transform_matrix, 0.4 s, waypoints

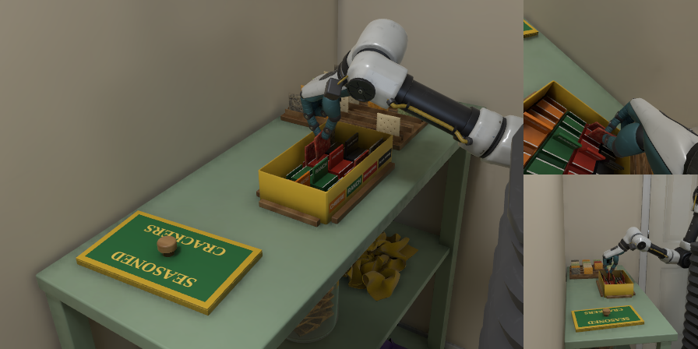R 461 -345 88, 4 -18 -98, 94 -34 10, 0, tips 16 39 124, 17 54 125, 6 45 63, -10 42 56, -22 42 51. Base. Camera 186 629 589, 33 -80 -50, -93 -35 -5
matrix: 0.350 0.936 0.037 0.461 0.924 -0.338 -0.180 -0.345 -0.156 0.097 -0.983 0.088; gripper: 0.000; thumb: 0.016 0.039 0.124; index: 0.017 0.054 0.125; middle: 0.006 0.045 0.063; ring: -0.010 0.042 0.056; little: -0.022 0.042 0.051
base: 0.000 0.000 0.000

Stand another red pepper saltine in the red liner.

matrix: 0.383 0.923 0.031 0.459 0.909 -0.370 -0.189 -0.346 -0.163 0.101 -0.982 0.088; thumb: 0.017 0.050 0.120; index: 0.018 0.044 0.122; ring: -0.010 0.042 0.057; little: -0.021 0.041 0.051
